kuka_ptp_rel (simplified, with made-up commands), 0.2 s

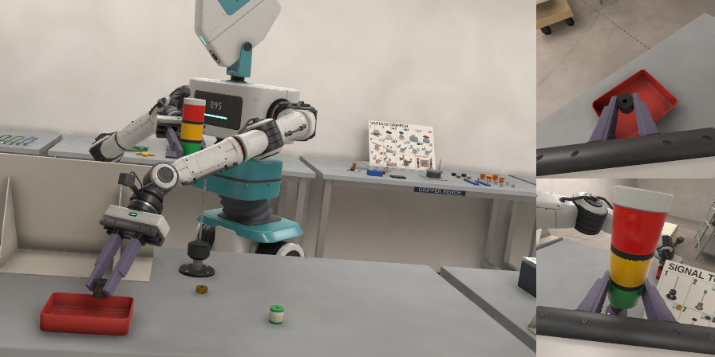R joints 54 16 -61 131 35 -64 32, 372 162 281, 39 85 -34, 91 -42 0, 54. L joints 86 27 -115 37 -102 35 47, 791 402 74, 66 22 -72, 32 -95 0, 29. Torso joints 352. Base. Camera 1518 1425 514, -74 -65 -16, -67 74 11

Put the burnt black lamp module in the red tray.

R: GRIP(44.3)
L: PTP_REL {A1 -1.12, A2 -0.18, A3 -0.21, A4 -0.41, A5 -0.52, A6 -1.02, A7 0.72}
L: GRIP(0.0)
